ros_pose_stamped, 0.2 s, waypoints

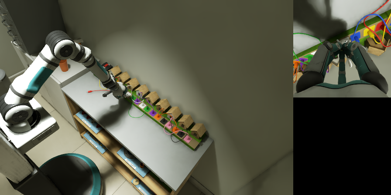R 661 -61 91, 47 5 -88, 86 19 47, 11, tips 0 -14 147, 13 -4 147, 8 11 147, -8 11 147, -13 -4 147. Base. Camera 15 -776 1203, 51 39 -77, 66 -75 6
pose: {position: {x: 0.6606, y: -0.0607, z: 0.0905}, orientation: {x: 0.612, y: 0.752, z: 0.171, w: 0.173}}
gripper: {position: 0.0110}
thumb: {thumb_x: 0.0000, thumb_y: -0.0136, thumb_z: 0.1469}
index: {index_x: 0.0126, index_y: -0.0040, index_z: 0.1469}
middle: {middle_x: 0.0078, middle_y: 0.0107, middle_z: 0.1469}
ring: {ring_x: -0.0084, ring_y: 0.0109, ring_z: 0.1466}
little: {little_x: -0.0128, little_y: -0.0040, little_z: 0.1469}
base: {forward: 0.0000, left: 0.0000, turn_left: 0.000}

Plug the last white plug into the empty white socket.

pose: {position: {x: 0.6795, y: -0.0608, z: 0.0870}, orientation: {x: 0.620, y: 0.740, z: 0.198, w: 0.172}}
gripper: {position: 0.0079}
thumb: {thumb_x: 0.0000, thumb_y: -0.0136, thumb_z: 0.1470}
index: {index_x: 0.0128, index_y: -0.0041, index_z: 0.1470}
middle: {middle_x: 0.0042, middle_y: 0.0099, middle_z: 0.1456}
ring: {ring_x: -0.0044, ring_y: 0.0099, ring_z: 0.1455}
little: {little_x: -0.0131, little_y: -0.0040, little_z: 0.1470}
base: {forward: 0.0000, left: -0.0002, turn_left: 0.000}
